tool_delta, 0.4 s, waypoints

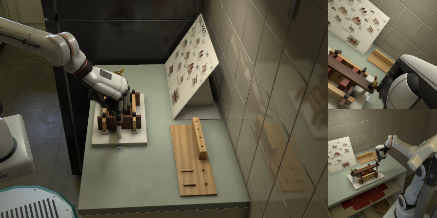R -142 790 964, 1 100 0, 100 -1 8, 0, tips 29 63 114, 25 67 177, 9 62 106, -14 57 94, -32 55 85. Base. Camera 950, 2 62 78, 100 -3 0

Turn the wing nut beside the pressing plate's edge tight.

R531495500501500500500t500500500i500501501m500500501r500500500l500500500 B499500500
